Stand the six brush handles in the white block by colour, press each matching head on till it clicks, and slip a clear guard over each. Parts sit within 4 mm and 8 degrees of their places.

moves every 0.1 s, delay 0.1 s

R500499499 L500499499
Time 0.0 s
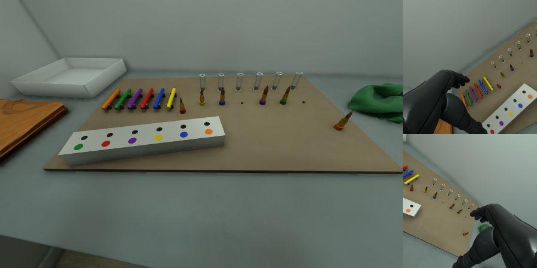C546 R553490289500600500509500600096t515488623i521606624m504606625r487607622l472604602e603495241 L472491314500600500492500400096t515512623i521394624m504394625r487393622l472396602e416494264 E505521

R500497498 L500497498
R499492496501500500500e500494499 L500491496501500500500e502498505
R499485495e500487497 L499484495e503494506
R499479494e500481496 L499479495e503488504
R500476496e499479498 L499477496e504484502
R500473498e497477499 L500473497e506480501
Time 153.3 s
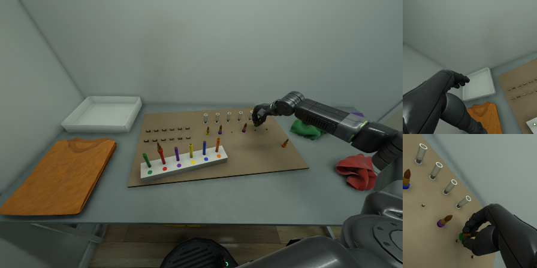C547 R576625392507599508467495594006t516536624i524555625m507558626r490540561l479540555e621569299 L429504343500600500529500404096t515512623i521394624m504394625r487393622l472396602e409516277 E483544

R461461481500495500500
R458464479500494500500t500510497r500501497l500501498
R455467478500494500500t500508498l500501498
R455470477500495500500t500509497e491496512
R453472476500495500500t499508498r500501499l500501498e490495514
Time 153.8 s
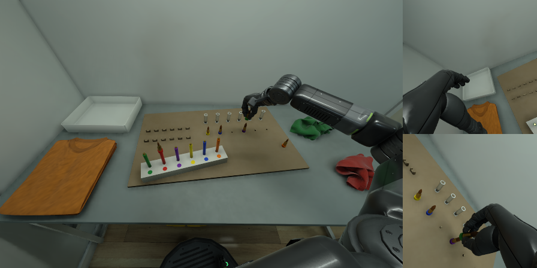C547 R556607383506599509459494591006t516536625i524556625m506557625r490541558l478541552e620566301 L429504343500600500529499404096t515512623i521394624m504394625r487393622l472396602e409516278 E483544

R453472476500494500500t499510497r500501499
R453475476499494500500m500494497
R453475476500494500500t500512496i499496499m500493497r500501499
R452476475500495500500t500510497i499497499
R451476475500495500500t500508497i500498499m500494497
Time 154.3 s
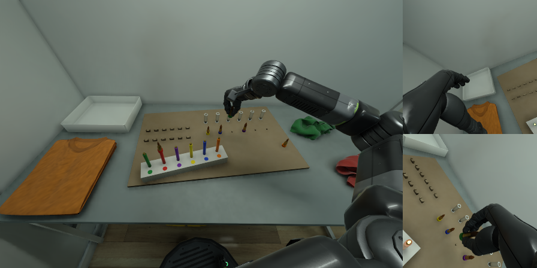C547 R533594371505599510450494587006t515536624i523556625m506558626r490542556l478542551e613564309 L429504343500600499529499404096t515512623i521394624m504394625r487393622l472396602e410516277 E483544

R451477475500494500500
R451479475500494500500e467492524
R451480475500494500500e465489523
R450480475500495500500
R449481474500494500500
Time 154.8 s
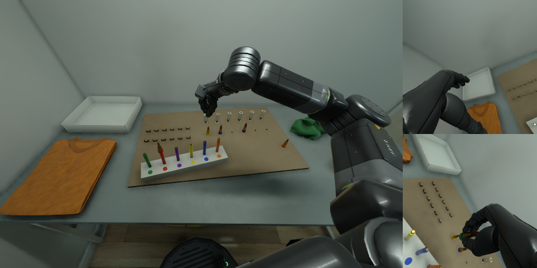C547 R508584359504599510442494581006t515536624i524556625m507558625r490542556l478542551e597562322 L429504343500600500529500404096t515512623i521394624m504394625r487393622l472396602e410516278 E483544

R450483474500494500500
R449486474500494501500
R450489474500495500500
R449492473500495500500e451489511
R449496474500495500500
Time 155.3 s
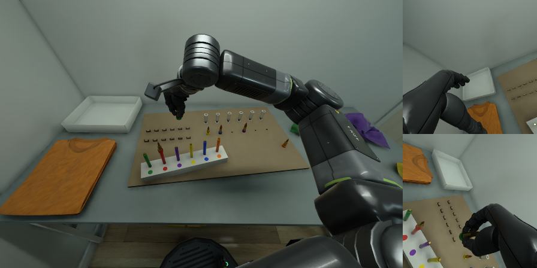C547 R483577347503599510435494576006t515536624i524556625m507558625r490542556l478542551e574557331 L429504343500600500529500404096t515512623i521394624m504394625r487393622l472396602e410516278 E483544

R449503474500494501500
R451511475500494501500
R457523477500494501500
R464533480500495500500
R474541486500496500500e479520497
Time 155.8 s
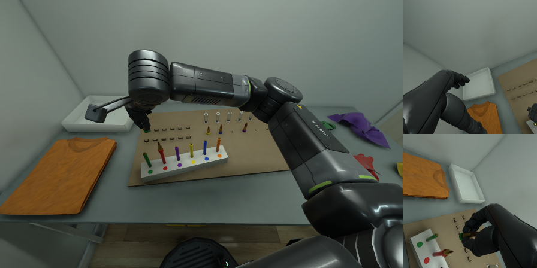C547 R459583335502599510427494569006t515536624i524556625m507558625r490542556l478542551e551556333 L429504343500600500529500404096t515512623i521394624m504394625r487393622l472396602e410515277 E483544

R484543491501497501500e489521497
R494535495
R499523497i499499500
R501510500500500500500
R501503500
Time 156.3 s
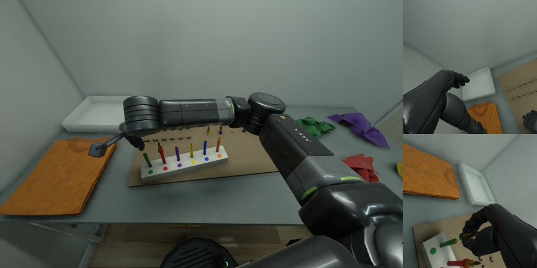C547 R452600331501599511425494566006t515536624i524556625m507558625r490542556l478542551e546566332 L429504343500600500529500404096t515512623i521394624m504394625r487393622l472396602e410516277 E483544

Rt499508498i500498499m499493497
hold
hold
hold
hold
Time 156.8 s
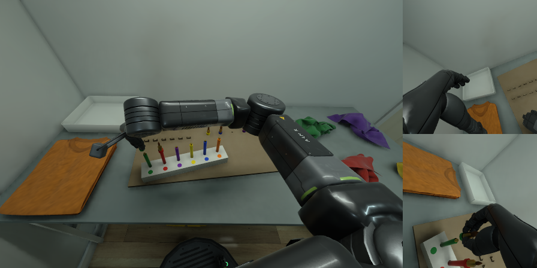C547 R452601332502599511425494566006t515536624i524556625m506557625r490542556l478542551e546566332 L429504343500600500529500404096t515512623i521394624m504394625r487393622l472396602e410516278 E483544

R502499499
R503499499
hold
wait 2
R501500500
R501503499500500499500
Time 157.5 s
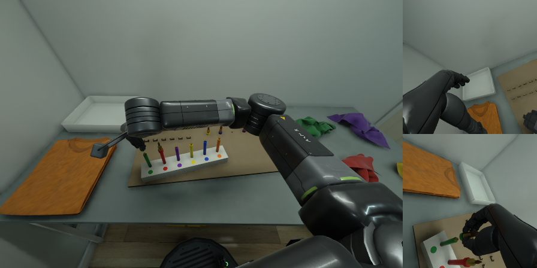C547 R453601332502599511425494566006t515536624i524556625m506557625r490542556l478542551e546566332 L429504343500600500529500404096t515512623i521394624m504394625r487393622l472396602e410516278 E483544

R501505498
R501505497500500498500
R501504498
R501504498500500499500
R501505498500500499500
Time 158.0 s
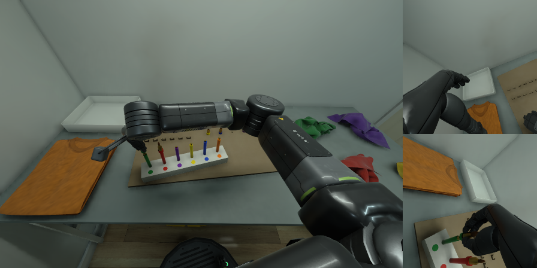C547 R453603331504599511425496566006t515536624i524556625m506557625r490542556l478542551e545567332 L429504343500600500529500404096t515512623i521394624m504394625r487393622l472396602e410516278 E483544

R501505498
R501505499
R500505499
R501506499
R502507499t499510497
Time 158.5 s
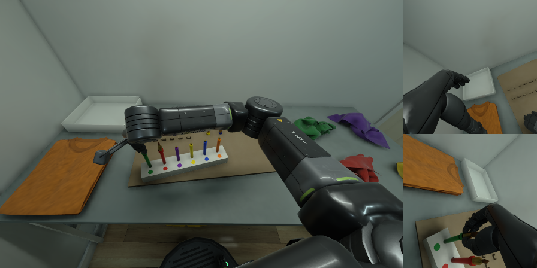C547 R453606331505599511425496566006t515536624i524556625m506557625r490542556l478542551e545569332 L429504343500600500529500404096t515512623i521394624m504394625r487393622l472396602e410516278 E483544

R502508499t499511497i499498500m500493497
R502509499t499513496i499497500m500492497r499501500
R503510498i499497499
R503512498m500493497
R503514498
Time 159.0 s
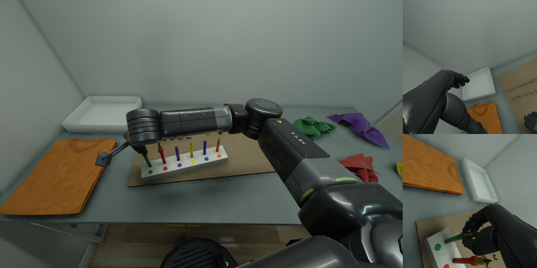C547 R453607331504599512425495566005t514536624i524555625m506556624r490543556l478542551e545570332 L429504343500600500529500404096t515512623i521394624m504394625r487393622l472396602e410516278 E483544

R503515499t502512496i499496499m500495499
R504516499
R504518499
R504519498
R503518498
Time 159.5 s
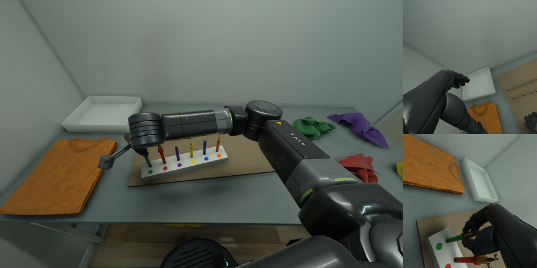C547 R453609331504599512425494566005t515535624i524555625m506555623r489543556l478542551e546571332 L429504343500600500529500404096t515512623i521394624m504394625r487393622l472396602e410516278 E483544

R504521498
R500499500499500499500
R501499500 L500500501
hold
hold
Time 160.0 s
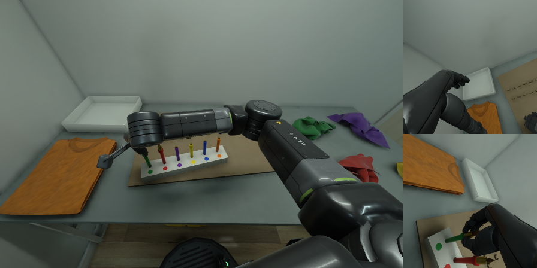C547 R453608331504599512425495566005t516535624i524555625m506555624r489543556l478542551e546571331 L429505343500600499529499404096t515512623i521394624m504394625r487393622l472396602e410516278 E483544

hold
hold
hold
R501500500499500499500t500508498i499497499m500497499
Rt500502500i500499500m500499500
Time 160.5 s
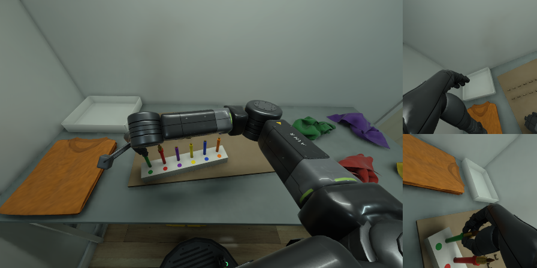C547 R453609331504599512425495566005t516535624i524555625m506555624r489543556l478542551e546571331 L429504343500600500529500404096t515512623i521394624m504394625r487393622l472396602e410516278 E483544

Rt500499500i500501500m500501500
Rt500499500i500502500m500502500
Rt500499499i500503500m500503500
R501498499t500498500i500503500m500503501
R501492499t500494500i500509500m500508501r500499502l500499501
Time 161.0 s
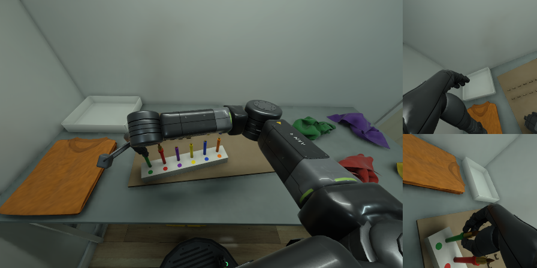C547 R453609331505599511425496566010t516533624i524558625m506557623r489543556l478542551e545571331 L429504343500600500529500404096t515512623i521394624m504394625r487393622l472396602e410516278 E483544

R501484500i500509500m500510501r500500504l501497503
R501470500t499496500i500506500m500506501r500499504l501498505
R501458500
R503447501r501497504l500500502e497470502
R506445502m501500500r500498505l500501503e500467502
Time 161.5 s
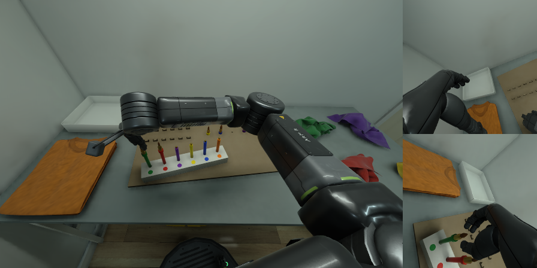C547 R454596331505599511425496566024t515527625i524566625m506566625r490542561l478539555e545566332 L429504343500600500529500404096t515512623i521394624m504394625r487393622l472396602e410516278 E483544

R512443506r500498503
R518447509r500500502
R528452515r500500501l500500501
R537461519
R545475524
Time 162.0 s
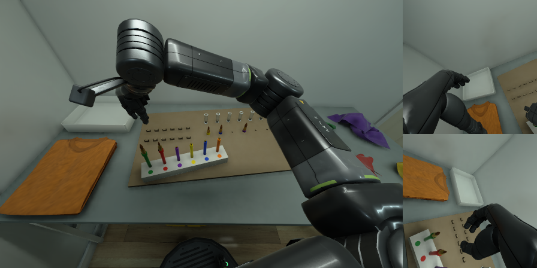C547 R462570336505599511425496566024t515527625i524566625m507566625r490540565l478540558e549551333 L429504343500600500529500404096t515512623i521394624m504394625r487393622l472396602e410516278 E483544

R548488526500501500500l501499501
R549500526500504500500
R547507525500507500500e544508495
R546514524500511500500
R546518524500514500500
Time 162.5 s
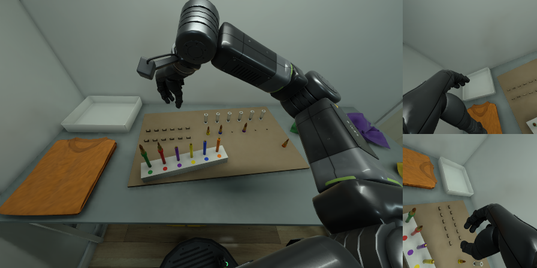C547 R485568349505599511430496571024t515527625i524566625m507566625r490540566l479539559e570552332 L429504343500600500529500404096t515512623i521394624m504394625r487393622l472396602e410516277 E483544

R546523524500516500500
R545525524500516500500
R544527523500516500500
R544528523500516500500
R543528523500516500500e531511484
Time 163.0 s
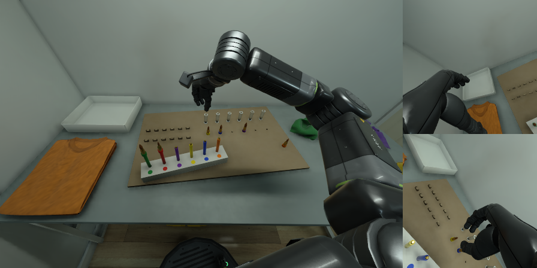C547 R508580361507599509451496587024t515527625i524566625m507566625r490540566l479539559e589560326 L429504343500600500529500404096t515512623i521394624m504394625r487393622l472396602e410516277 E483544

R543529523500516500500
R542528523500515500500
R542529522500516500500
R543529523500516501500
R542529522501515501500
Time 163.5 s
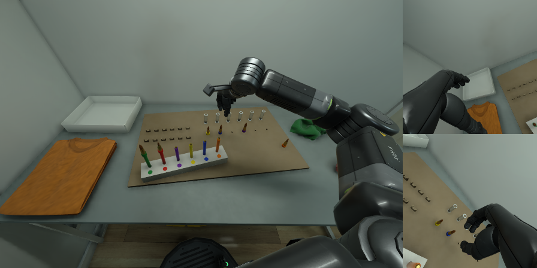C547 R530595373509599506477496597024t515527625i524566625m507566625r490540566l479539559e602566318 L429504343500600500529500404096t515512623i521394624m504394625r487393622l472396602e410516278 E483544

R541529521501513500500
R539528520500510500500
R539528521e515503486
R540529521e515501486
R539529520501500499500
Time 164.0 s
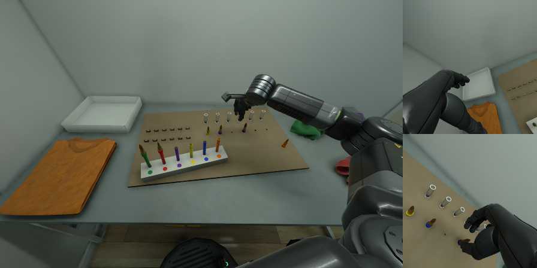C547 R550611384509600504493496600024t515527625i524566625m507566625r490540566l479539559e610570311 L429505343500600500529500404096t515512623i521394624m504394625r487393622l472396602e409516278 E483544

R534528518
R524521513
R514514507
R506506502
hold
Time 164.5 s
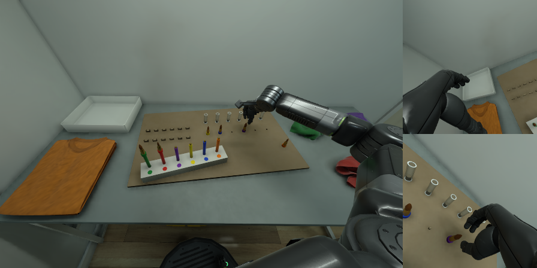C547 R563622392509599505493496600024t515527625i524566625m507566625r490540566l479539559e614571306 L429504343500600500529500404096t515512623i521394624m504394625r487393622l472396602e409516277 E483544

hold
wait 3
R498498499
R497498498
hold
hold
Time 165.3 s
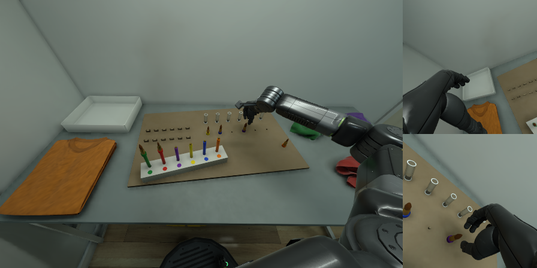C547 R563622391509599505493496600024t515527625i524566625m507566625r490540566l479539559e614571306 L429504343500600500529500404096t515512623i521394624m504394625r487393622l472396602e409516277 E483544

hold
R499503499
R499508499
R498516500500500501500
R497522500
R498525500
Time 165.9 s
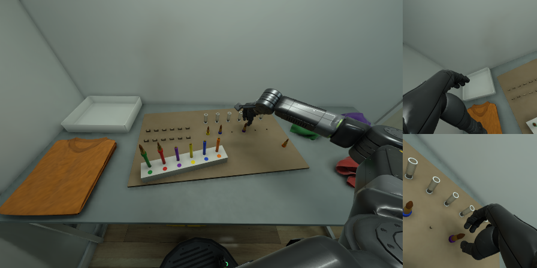C547 R563625392509599505493495600024t515527625i524566625m507566625r490540566l479539559e614572306 L429504343500600500529500404096t515512623i521394624m504394625r487393622l472396602e409516278 E483544

R498523499501500500500
R499519499
R500513498
R500506499
hold
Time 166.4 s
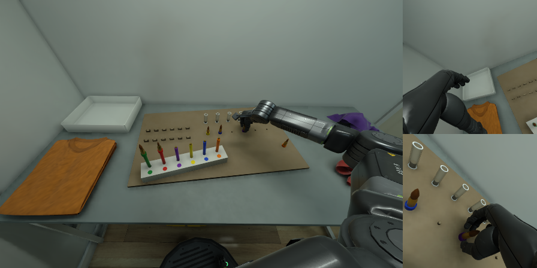C547 R562637392508600506493495600024t515527625i524566625m507566625r490540566l479539559e613577306 L429504343500600500529500404096t515512623i521394624m504394625r487393622l472396602e409516277 E483544

hold
hold
R499499499t500506500i500495500m500495500
hold
Rt500506500i500495500m500495500
Rt500506500i500495500m500495500
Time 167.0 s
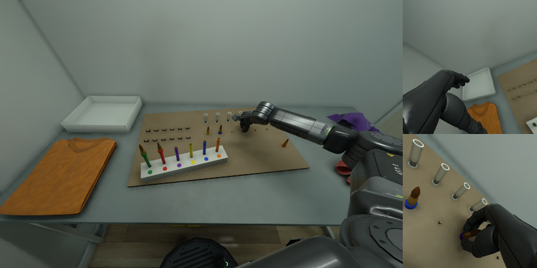C547 R562638392508599506493495600015t515532625i524562625m507562625r490540566l479539559e612577306 L429504343500600500529500404096t515512623i521394624m504394625r487393622l472396602e409516278 E483544

Rt500505500i500495500m500495500
Rt500505500i500495500m500495500
Rt500501500i500495500m500500499
Rt500500499i500495500
hold
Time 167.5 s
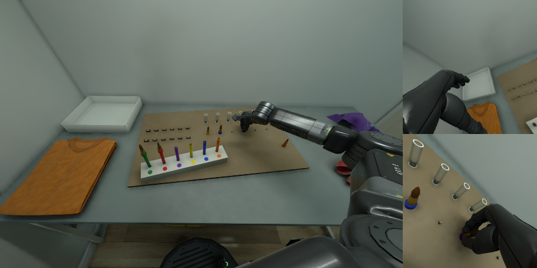C547 R562637392508599506493495600007t515535625i524556626m507559626r490540566l479539559e612577306 L429504343500600500529500404096t515512623i521394624m504394625r487393622l472396602e409516278 E483544

Rt500508498i499499499m499495499
Rt501513497i498497498m499493499r500501498l500500498
Rt501512497r500500497l501500497
R499491498i499496498
R498483497t500509497m500494497r500500497l501501497
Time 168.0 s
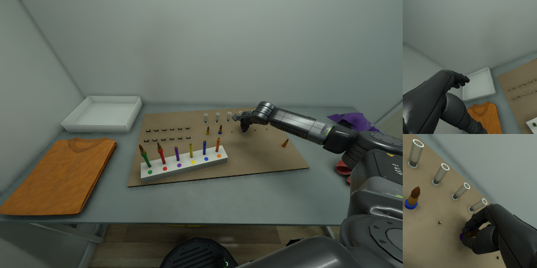C547 R562637392508599506493495600004t515537625i523555625m506559626r490540564l479539557e612577306 L429504343500600500529500404096t515512623i521394624m504394625r487393622l472396602e409516278 E483544

R488472492500499500500r500500497
R477467484500497500500e501490502
R465467477500494500500i499497499r500500497l500500498e499490504
R459470473500492500500e496492506
R454472470500491500500
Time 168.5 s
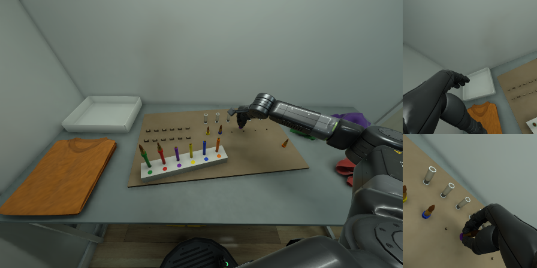C547 R552624385508599506488495599004t515537625i524554625m506559626r490540560l479540554e613573307 L429504343500600500529500404096t515512623i521394624m504394625r487393622l472396602e409516278 E483544

R453474469500491500500t500510497m500493497r500501498l500501498
R452476469500491500500
R452477469500491500500t500512497i499496499m500492497
R453477469500491500500t500512496m499492496r500501499l500501499
R453478468500490500500t500513496e476497519
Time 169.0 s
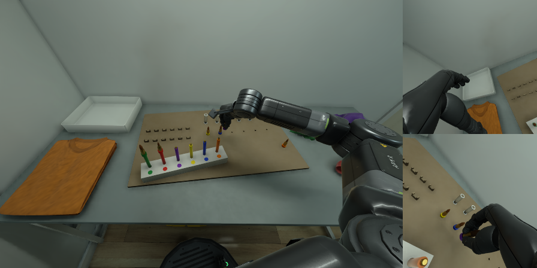C547 R529612371507599508473494596004t515537625i524554625m507559626r490541557l478541552e607573313 L429505343500600500529500404096t515512623i521394624m504394625r487393622l472396602e409516278 E483544

R453479469500490500500m499491496r500501499e473495520
R452480468500491500500
R452480469500491500500
R452482468500491500500t499512496r499502499
R451483468500490500500
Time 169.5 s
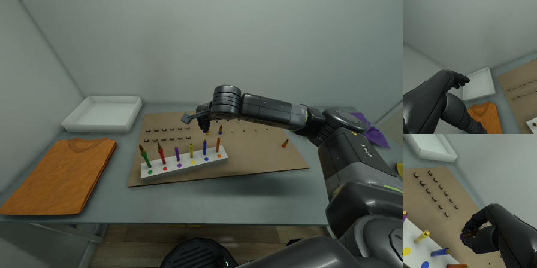C547 R505602355505599509457494590004t515538625i524554625m506558626r490542556l478542551e593571323 L429504343500600500529500404096t515512623i521394624m504394625r487393622l472396602e410516278 E483544

R451486467500491500500e455494517
R453491469500492500500
R458498472500493500500
R471505480
R484509488
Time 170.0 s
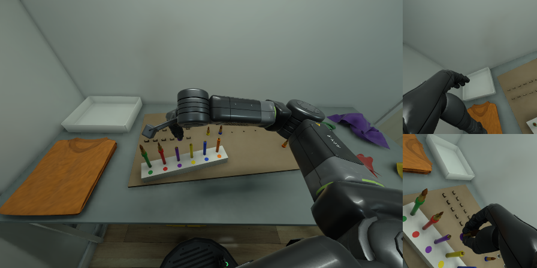C547 R483599341504599510445494583004t515538625i523554625m506559626r490543556l478542551e572570330 L429505343500600500529500404096t515512623i521394624m504394625r487393622l472396602e410516278 E483544

R495508496
hold
hold
hold
hold
hold
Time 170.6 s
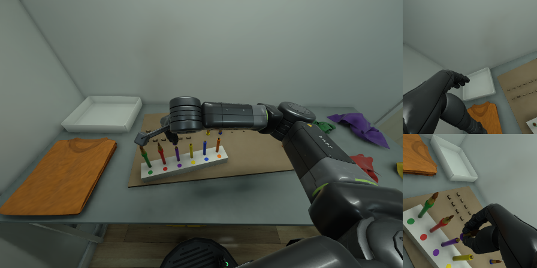C547 R480601339504599510445494583004t515538625i523554625m506559626r490543556l478542551e567572331 L429505343500600500529500404096t515512623i521394624m504394625r487393622l472396602e410516278 E483544

R501499499
R502499499
hold
Rt498512496i500497499m500490495
hold
hold
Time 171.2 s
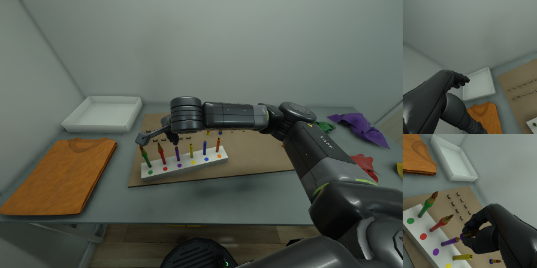C547 R480601339504599510445494583004t515538625i524554625m506559626r490543556l478542551e568572331 L429505343500600500529500404096t515512623i521394624m504394625r487393622l472396602e410516278 E483544

R500501499
R501503499
R501505498499500499500
R501505498
R500505498
